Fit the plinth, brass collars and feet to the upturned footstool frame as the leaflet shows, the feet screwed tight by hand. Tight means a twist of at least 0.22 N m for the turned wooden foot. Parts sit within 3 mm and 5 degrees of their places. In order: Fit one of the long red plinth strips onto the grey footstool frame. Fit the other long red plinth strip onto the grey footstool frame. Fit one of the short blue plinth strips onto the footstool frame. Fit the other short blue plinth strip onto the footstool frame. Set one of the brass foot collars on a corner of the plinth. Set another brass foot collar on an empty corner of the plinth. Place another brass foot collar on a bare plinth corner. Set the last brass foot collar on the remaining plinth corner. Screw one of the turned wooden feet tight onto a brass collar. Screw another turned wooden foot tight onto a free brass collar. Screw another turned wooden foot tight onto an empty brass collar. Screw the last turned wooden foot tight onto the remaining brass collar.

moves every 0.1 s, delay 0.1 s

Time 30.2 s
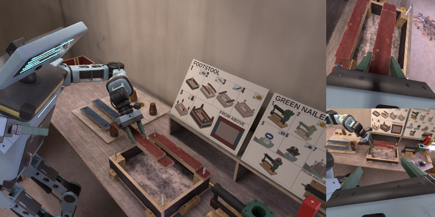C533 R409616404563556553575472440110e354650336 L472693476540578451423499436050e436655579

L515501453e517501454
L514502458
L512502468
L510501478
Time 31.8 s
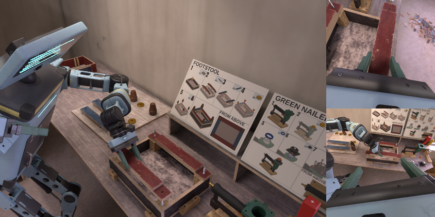C533 R409616404563556553575472440110e355650336 L468696446541577451423500436050e443658549

L499508499
L500507500
hold
L500501501500500500500
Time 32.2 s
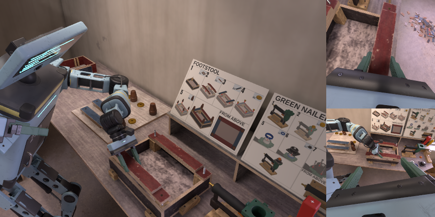C533 R409616404563556553575472440110e355650337 L468699445541577451423500436050e442659549

hold
L500499500
L500500500
L500506500
L500513500
L500516500
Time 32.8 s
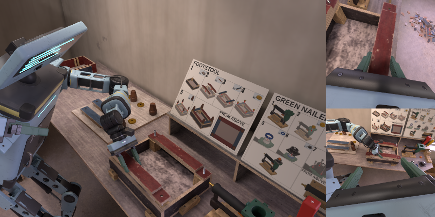C533 R409616404563556553575472440110e355650337 L468701446540577451423500436050e442661549

L500516500
L500516500
L499514500
L499507500
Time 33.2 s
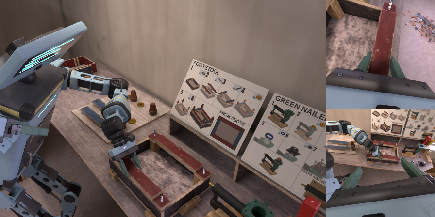C533 R409616404563556553575472440110e355650337 L468708445540577451423500436050e441665549

hold
L500500500
hold
L500501500500500500516
hold
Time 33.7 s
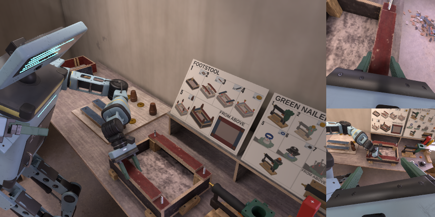C533 R409616404564556553575472440110e355650337 L468709445541577451423500436052e441665549

hold
hold
L500498501
L499488502
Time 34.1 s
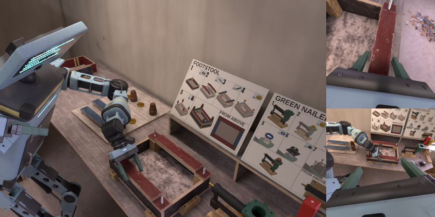C533 R409616404563556553575472440110e355650337 L468709445540577451423500436066e441665549

L499478506
L499474518
L499476532e500483531
L499485544e496486541
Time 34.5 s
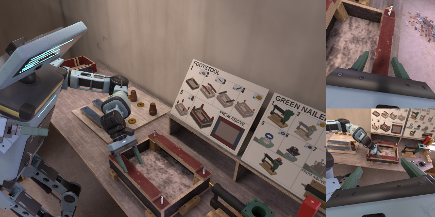C533 R409616404563556553575472440110e355650337 L467699453541577451423500436066e441659557

L500495552501500501500
L500500555
L500500555
L498501555500499500500e476495551
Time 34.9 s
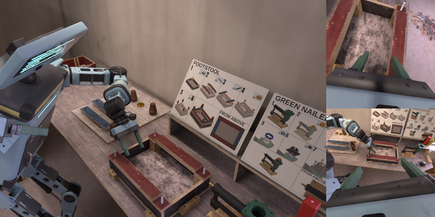C533 R409616404564556553575472440110e355650336 L467698476540578452423500436066e436658579

L497500555e473491549
L495500555
L492501555501500501500
L488500554
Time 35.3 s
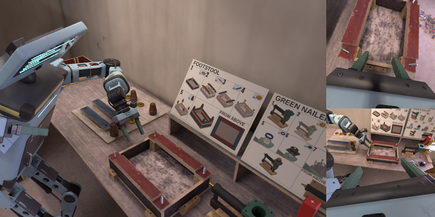C533 R409616404563556553575472440110e355650337 L465698500541578452424500435066e422654600

L484500553
L481500551
L478500550500499501500
L475500549
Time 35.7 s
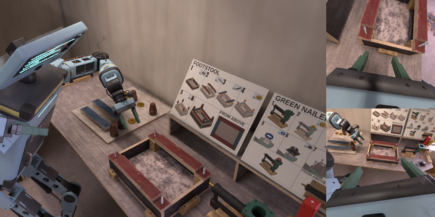C533 R409616404563556553575472440110e355650337 L457698522540578452424499435066e402651617

L472500547
L470501546501500500500
L468500545
L467500544501500501500
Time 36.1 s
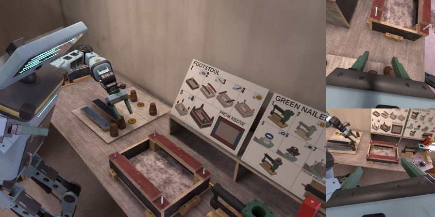C533 R409616404563556553575472440110e355650337 L445698542541578453424500435066e375644627

L467500544e433482504
L466501544e432484497
L466501544e434484491
L466501545501500501500e438484486
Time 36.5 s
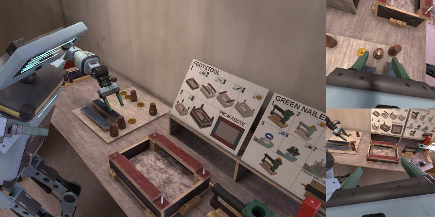C533 R409616404563556553575472440110e355650336 L431698561540579453425499434066e346636627

L467502545e444488482
L468509544501500501500e453494481
L471516543e462500483
L477524537e476504489
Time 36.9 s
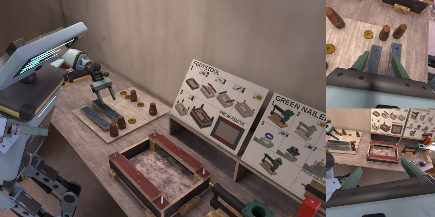C533 R409616404564556553575472440110e355650336 L417701580540579453425499434066e324633620

L483529531e487507494
L489527522501500501500e495508498
L493521514e499506500
L497511507e501501501
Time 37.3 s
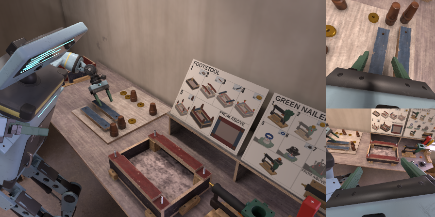C533 R409616404564556553575472440110e354650336 L412712590540579454425499434066e321636618

L499504503
hold
hold
L501508499
L502515498
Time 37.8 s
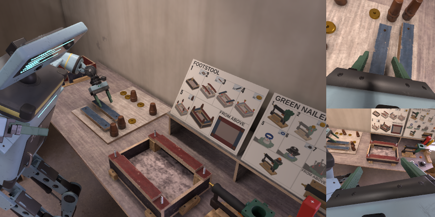C533 R409616404564556553575472440110e354650336 L412713590540579454425499434066e322636619

L502519498
L500519499
L500518499500501500500
L500515500
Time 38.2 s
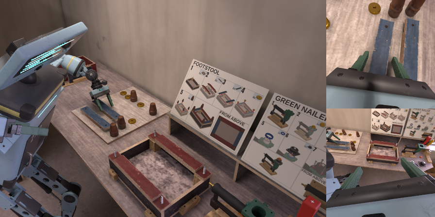C533 R409616404563556553575472440110e354650336 L413721590540579454425499434066e326638621

L500509500
hold
hold
L500500500500500501475
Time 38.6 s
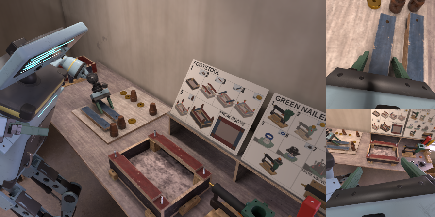C533 R409616404563556553575472440110e354650336 L413724590539579453424499434066e327639622

hold
hold
hold
hold
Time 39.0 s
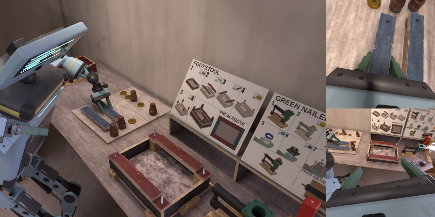C533 R409616404563556553575472440110e354650336 L413724590539580453425498434050e328638622

hold
L500488500e492498497
L500476500e487496494
L500465500e484492492
L501459500500499500500e484491491
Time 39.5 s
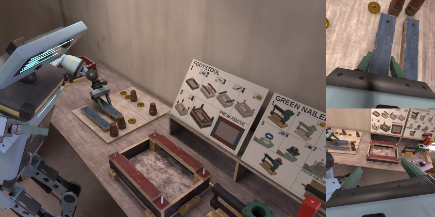C533 R409616404563556553575472440110e355650337 L413715590539580454424498434050e323637620

L503456499
L508457498499497499500
L521462496499493499500
L533469493500489500500
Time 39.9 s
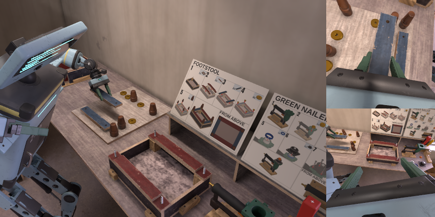C533 R409616404564556553575472440110e355650337 L417698589541580456428499430050e320632618

L544481490500485500500e533493515
L551492489500482499500e543497518
L553497488499481499500e549502518
L553498488499481499500e553507516
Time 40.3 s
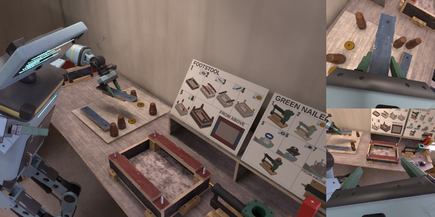C533 R409616404564556553575472440110e355650336 L437693584550580468448498415050e338630625

L552500488500481499500e553515514
L550500487500481499500
L546500485500481499500
L542500482501481499500
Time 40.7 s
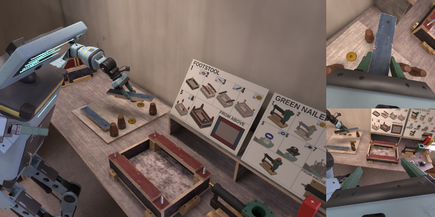C533 R409616404563556553575472440110e355650337 L458693579557580483473499404050e362638629

L537500477501481500500
L532500473500481500500
L525499469500481500500
L518499464500481500500
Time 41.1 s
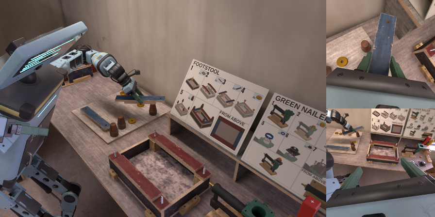C533 R409616404563556553575472440110e355650337 L471693567560580500501499400050e387647624

L510500457500481500500
L503500452501481500500e561517466
L495500450501483500500e558514460
L489499449500484500500e553512455
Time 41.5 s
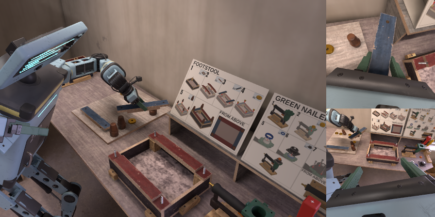C533 R409616404563556553575472440110e354650336 L473693548557580517528500404050e413655609

L485500449499485500500e548508452
L483500449500486500500e546495448
L482501450500487501500e542485446
L483500450500487501500e537478443
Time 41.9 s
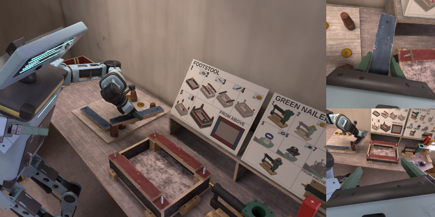C533 R409616404563556553575472440110e355650336 L466693526553580529548500412050e432654587

L484500454500488500500e530476444
L485500459500489500500e522475448
L488502469499491501500e514479460
L493502479499494500500e508484473
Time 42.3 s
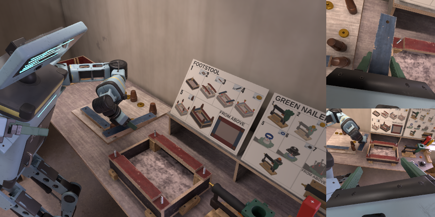C533 R409616404564556553575472440110e355650337 L460693509547580538562501421050e442644565

L496503490e504493487
Le501497496
hold
hold
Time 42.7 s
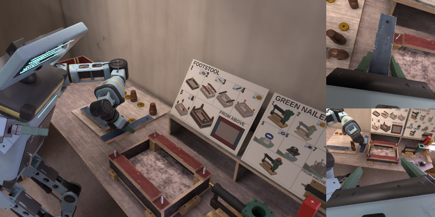C533 R409616404564556553575472440110e355650336 L459694507546580538563500423050e443642561

L506500493e501493493
L512500485e503485484
L517500480e503479478
L518501478e502478475
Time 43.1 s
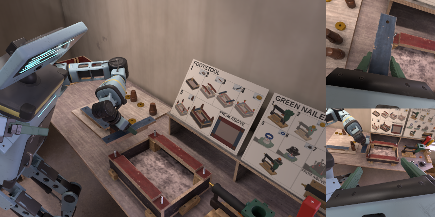C533 R409617404563556553575472440110e354650336 L463695502546580539564501423050e443637556

L517499481e500478478
L512502486499500500500e500490484
L507503492
L502507497
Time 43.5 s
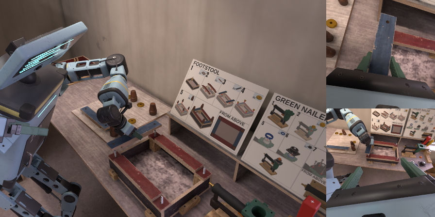C533 R409616404563556553575472440110e355650336 L468696495546580538564500423050e443632548

L500508500
L499508500
hold
L500501500
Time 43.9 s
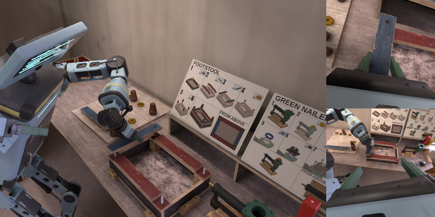C533 R409616404563556553575472440110e355650336 L468698495546580538564500423050e444634548

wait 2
L500507500
L500514500
L500517500
L500516500
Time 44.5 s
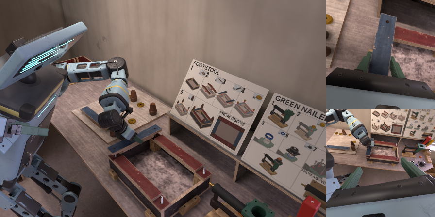C533 R409616404563556553575472440110e355650336 L468702495546580538564500423050e444637547

L500515499
L499513500
L499508500
L500503500
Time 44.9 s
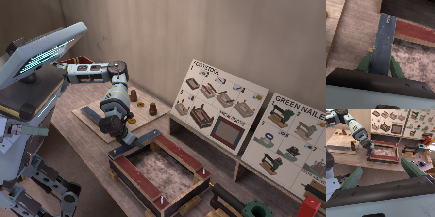C533 R409616404563556553575472440110e355650336 L468709495546580538564500423050e444640547

hold
hold
L500500500500500500516
hold
